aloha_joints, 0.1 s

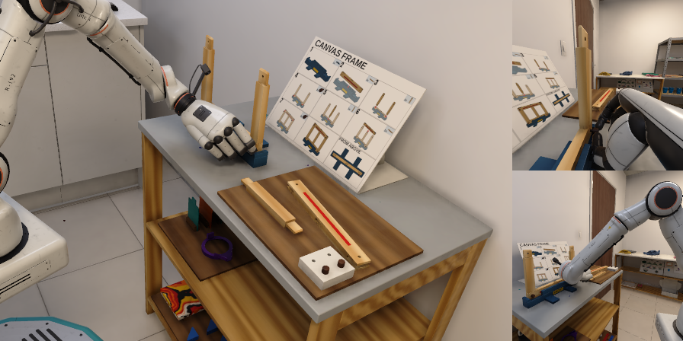R joints -3 27 109 126 -81 16, 658 -217 35, 48 -47 -74, -39 -87 30, 0, tips 23 51 154, 26 79 157, 10 64 89, -14 61 79, -31 59 72. Torso joints 374. Base. Camera -251 -862 671, 70 48 -52, 61 -79 10
[-0.045, 0.469, 1.895, 2.206, -1.419, 0.278, 0.00, 0.023, 0.051, 0.154, 0.026, 0.079, 0.157, 0.010, 0.064, 0.089, -0.014, 0.061, 0.079, -0.031, 0.059, 0.072, 0.374, 0.000, 0.000, 0.000]

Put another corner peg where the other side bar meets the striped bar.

[-0.046, 0.466, 1.900, 2.207, -1.420, 0.281, 0.00, 0.027, 0.071, 0.144, 0.030, 0.060, 0.146, 0.010, 0.064, 0.088, -0.014, 0.061, 0.079, -0.030, 0.059, 0.072, 0.374, 0.000, 0.000, 0.000]
